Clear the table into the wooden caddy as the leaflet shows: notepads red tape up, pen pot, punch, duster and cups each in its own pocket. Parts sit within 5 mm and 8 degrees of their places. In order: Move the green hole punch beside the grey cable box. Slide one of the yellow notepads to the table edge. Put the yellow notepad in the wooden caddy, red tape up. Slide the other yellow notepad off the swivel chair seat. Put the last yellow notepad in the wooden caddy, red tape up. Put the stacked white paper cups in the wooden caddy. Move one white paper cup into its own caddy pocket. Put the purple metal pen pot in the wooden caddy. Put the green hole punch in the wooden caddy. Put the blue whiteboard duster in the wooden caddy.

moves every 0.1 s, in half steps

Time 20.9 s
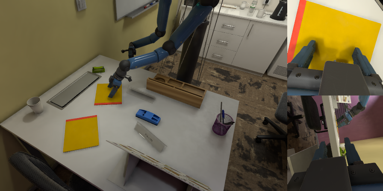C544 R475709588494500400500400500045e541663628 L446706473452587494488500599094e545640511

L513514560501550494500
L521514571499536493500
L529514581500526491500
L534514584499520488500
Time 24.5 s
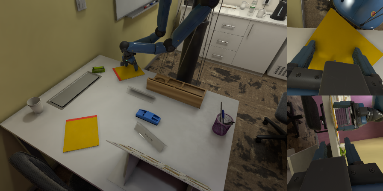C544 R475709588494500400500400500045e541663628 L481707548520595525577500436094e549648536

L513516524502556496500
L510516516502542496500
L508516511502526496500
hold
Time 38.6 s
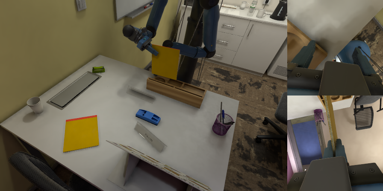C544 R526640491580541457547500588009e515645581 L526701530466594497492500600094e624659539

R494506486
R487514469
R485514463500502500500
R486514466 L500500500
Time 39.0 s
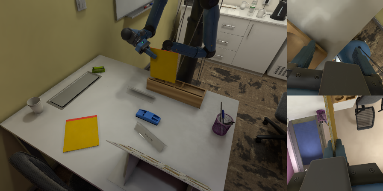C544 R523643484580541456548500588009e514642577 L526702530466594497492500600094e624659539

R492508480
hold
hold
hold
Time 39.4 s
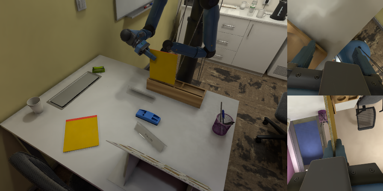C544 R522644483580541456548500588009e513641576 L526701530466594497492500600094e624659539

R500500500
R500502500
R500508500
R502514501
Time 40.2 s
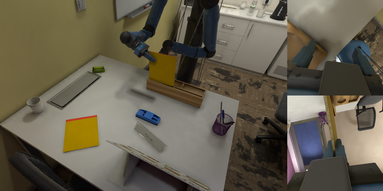C544 R521648483580541456548500588009e513641577 L526702530466594497492500600094e624659539

R496506504501500503500
R502508501502500505500
R508510497505500507500
R510512494504500509500
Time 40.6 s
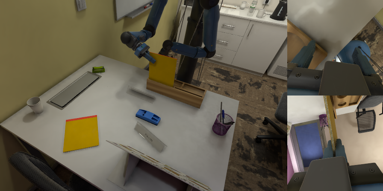C544 R522650483578545457548500588009e514641577 L526701530466594497492500600094e624659539

R509510496504500506500
R505504498
hold
R502500501500500500500
hold
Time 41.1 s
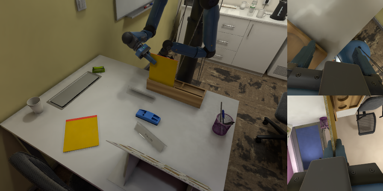C544 R523651482577547457548500588009e515641576 L526702530466594497492500600094e624659539

hold
R500504500
R500510500
R500520500
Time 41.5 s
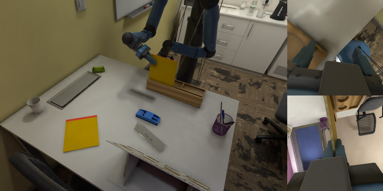C544 R523652482577547458548500588009e515641576 L526702530466594497492500600094e624659539

R500532500
R502540501
R502544501
R500542500
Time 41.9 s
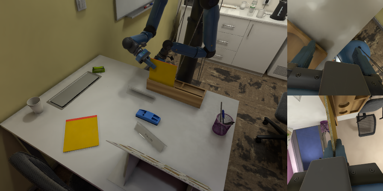C544 R523660482578547458548500588009e515642577 L526702530466594497492500600094e624659539

R500536500
R500524500
R500512500
R500504500
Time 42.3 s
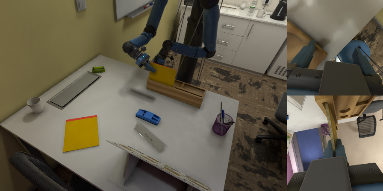C544 R523667482578547458548500588009e515643578 L526702530466594497492500600094e624659539

hold
hold
R502500501500500500518
hold
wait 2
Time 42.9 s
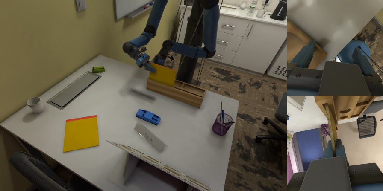C544 R524667482577547458548500588009e516643578 L526702530466594497492500600094e624659539

R499498502
hold
R500500500
hold
hold
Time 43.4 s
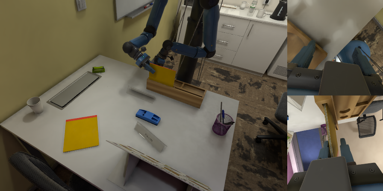C544 R524667482577547458548500588027e516643578 L526702530466594497492500600094e624659539

R491492504 L500476500
R479484512 L500452500
R461470521 L499444502
R447458530 L499448502
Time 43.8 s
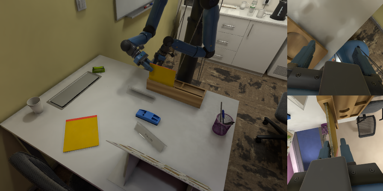C544 R519664485577547457548500588027e513643579 L526693530466594497492500600094e622660539

R444448532 L500468500
R454438530
R479416523
R507398517
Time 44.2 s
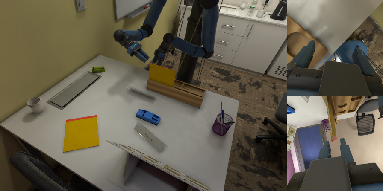C544 R509649491577547457548500587027e508641580 L526689530466594497492500600094e621660538

R530400520
R545416527
R565450539
R578480550
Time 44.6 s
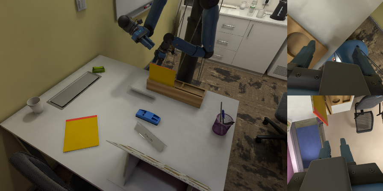C544 R519631497577547457549500587027e512643581 L526689530466594497492500600094e621660538

R566496542
R543500526
R521502512
hold
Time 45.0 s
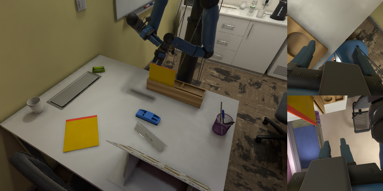C544 R529631504577547457548500587027e517648586 L526689531466594497492500600094e621660538

R500500500
hold
B501500499
B504499492
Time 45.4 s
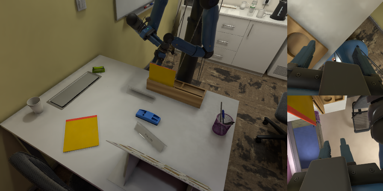C544 R529631504577547457548500588027e517648586 L526689530466594497492500600094e621660538

B510497481
B516496468
B523495455
B528493445
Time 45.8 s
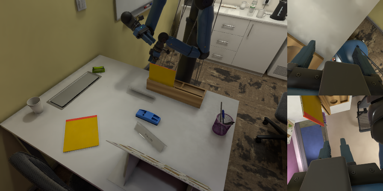C544 R515631508573547450556500583027e510648590 L514689535466594500501500600094e609660533

B532491438
B534490432
B536490429
B536490428
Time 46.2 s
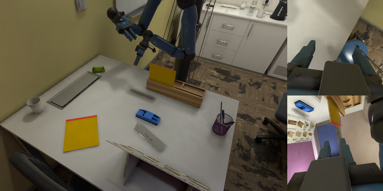C544 R483631521561547436572500569027e496648603 L488689547467594507522500598094e581660526

B534490431
B531491436
B528493444
B523494454
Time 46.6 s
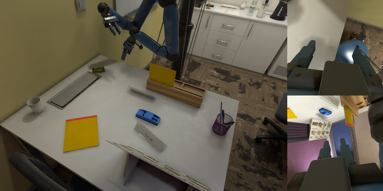C544 R458631538549547426583500555027e485648617 L468689563469594513539500592094e553660526

B517496467
B510498480
B504499492
hold
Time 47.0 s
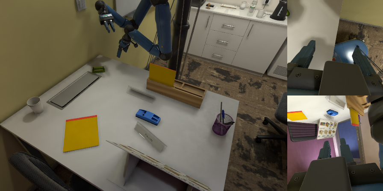C544 R447631548542547422588500547027e482648623 L459689572470594516547500588094e544660527

hold
hold
hold
L496500498
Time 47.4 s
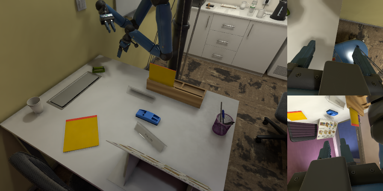C544 R448631547542547422588500548027e482648622 L460689571470594516547500588094e544660527

L497500483498496499500
L494500463498490499500
L487500431498480499500
L479500403496474500500
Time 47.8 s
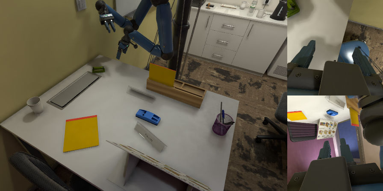C544 R448631547542547422588500548027e482648622 L458689562470594512539501592094e546660529

L476502387493470501500
L473502379491466500500
L472502377491466500500
L472500377492466503500
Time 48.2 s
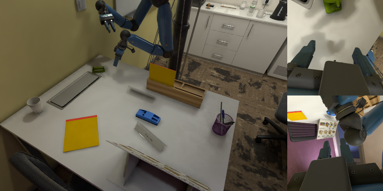C544 R448631547542547422588500548027e482648622 L452690536468595500516505599094e546660537

L474500378492466503500
L474500378494466504500
L475500376493466505500
L475500376490468506500
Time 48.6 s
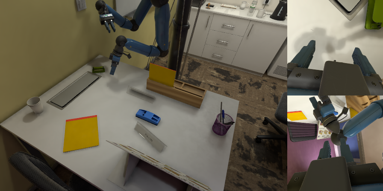C544 R448631547542547422588500548027e482648622 L446690509467594488490509599094e537662541

L474500378492468507500
L472500377492466507500
L472500377492466507500
L474498378493468510500
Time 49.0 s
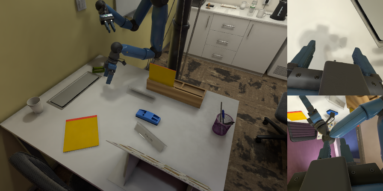C544 R448631547542547422588500548027e482648622 L441690485467591477469512594094e524663536

L475498376492468512500
L472498377492468512500
L472498377494468513500
L474496378494468513500
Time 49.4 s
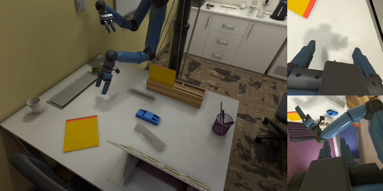C544 R448631547542547422588500548027e482648622 L434690455466587464443512581094e512661526

L474496378493470514500
L474498378492470516500
L474498378492470516500
L473496379492470516500
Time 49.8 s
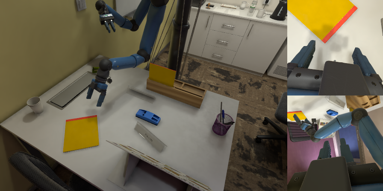C544 R448631547542547422588500548027e482648622 L429691431467582454427508568094e502657513

L475496385494472517500
L477496393495476515500
L481496421494482513500
L488496452496488509500
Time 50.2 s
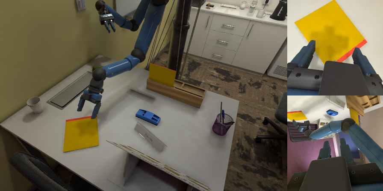C544 R448631547542547422588500548027e482648622 L424690405468576443414501551094e494649500

L493496479
hold
hold
hold
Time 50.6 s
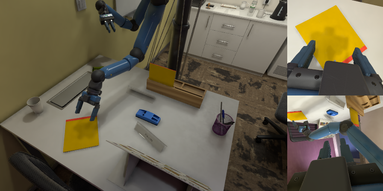C544 R448631547542547422588500548027e482648622 L423690402468575442413500549094e493648498

L496506494
L494516486
L488530474499500502500
L484544465
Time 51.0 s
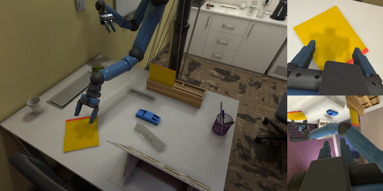C544 R448631547542547422588500548027e482648622 L421694399467574442413500549094e491645495

L481548462497500501500
L480548463
L486540475
L495528488
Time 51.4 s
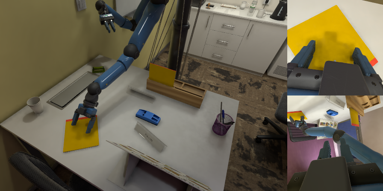C544 R448631547542547422588500548027e482648622 L417704391467574441413500549094e484635485

L501518498
L501512503
hold
hold
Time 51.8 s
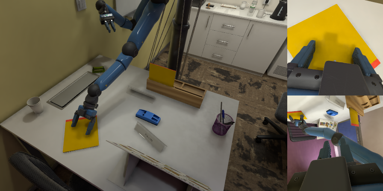C544 R448631548542547422588500548027e482648622 L417706391467573440413500549094e482632483

L505512516504502497500
L508514533507508495500
L512514557514516489500
L517516578518522487500
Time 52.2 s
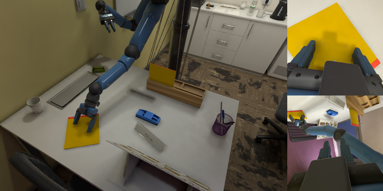C544 R448631547542547422588500548027e482648622 L418706397466576445416500554094e487639489

L520514590519526485500
L520516595520530483500
L519516592518530482500
L519516592518528482500
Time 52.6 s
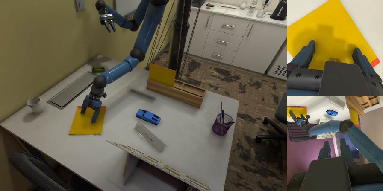C544 R448631548542547422588500548027e482648622 L422706416464586463428500570094e494649499

L520516595515528483500
L520514595512530484500
L520514595512530486500
L519514592508528488500
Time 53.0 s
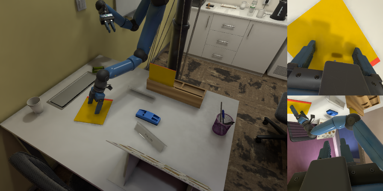C544 R448631548542547422588500548027e482648622 L427707436467592478444500583094e499654508

L519514592505528489500
L520514590504528491500
L520514590504528493500
L522512591503528495500
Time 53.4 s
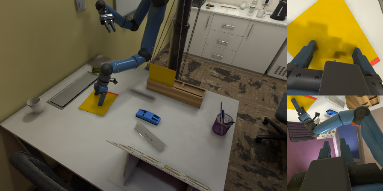C544 R448631547542547422588500548027e482648622 L430707455468594486462500593094e506659518

L522512591503526495500
L522512591503526495500
L524512586503520495500
L527512576503512495500
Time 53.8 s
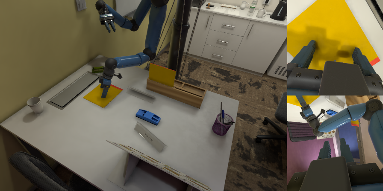C544 R448631547542547422588500548027e482648622 L435707474468594493478500598094e515662528

L523512556
L517512538
L510512521
hold
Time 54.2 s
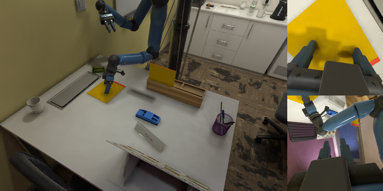C544 R448631548542547422588500548027e482648622 L438707482469595494480500598094e520663533

hold
L508512515502498496500
L514512529
L525512548502496496500
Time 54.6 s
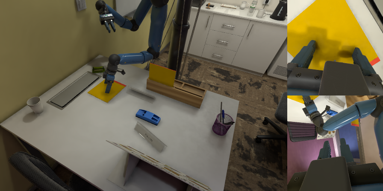C544 R448631547542547422588500548027e482648622 L440707484469595493479500598094e522663534

L532512565502492496500
L538512577502490496500
L540512580502492496500
L539512582503492495500
